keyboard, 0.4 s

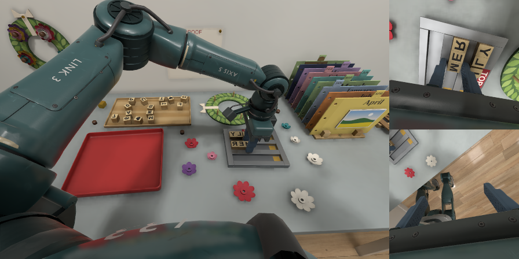R 355 104 92, 0 100 0, 93 0 -36, 110. L 164 409 340, -1 100 0, 1 0 100, 30. Base. Head 21 46. Camera 1239, 0 71 70, 100 0 0

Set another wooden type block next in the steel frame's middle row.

L> a1 r16
